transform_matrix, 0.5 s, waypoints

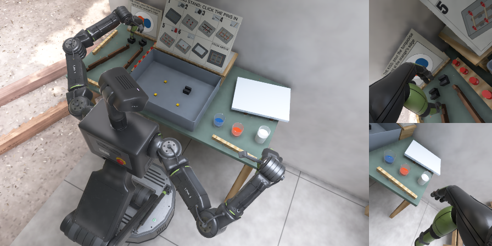R 156 -570 1008, 0 0 -100, 100 0 0, 96, tips 15 -12 123, 21 106 124, 4 106 125, -13 107 122, -28 104 102. L 640 335 939, 2 19 -98, -100 9 0, 53, tips 15 -13 124, 24 -81 126, 6 -81 125, -10 -40 66, -21 -39 59. Base. Camera -415 -462 2002, 51 21 -84, 46 -89 6
right matrix: 0.000 1.000 0.001 0.156 1.000 0.000 0.002 -0.570 0.002 0.001 -1.000 1.008; gripper: 0.096; thumb: 0.015 -0.012 0.123; index: 0.021 0.106 0.124; middle: 0.004 0.106 0.125; ring: -0.013 0.107 0.122; little: -0.028 0.104 0.102
left matrix: -0.084 -0.996 0.021 0.640 -0.978 0.087 0.189 0.335 -0.190 -0.004 -0.982 0.939; gripper: 0.053; thumb: 0.015 -0.013 0.124; index: 0.024 -0.081 0.126; middle: 0.006 -0.081 0.125; ring: -0.010 -0.040 0.066; little: -0.021 -0.039 0.059
base: 0.000 0.000 0.000

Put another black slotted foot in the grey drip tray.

left matrix: -0.103 -0.994 0.027 0.695 -0.966 0.106 0.235 0.416 -0.237 -0.001 -0.972 0.916; index: 0.024 -0.082 0.125
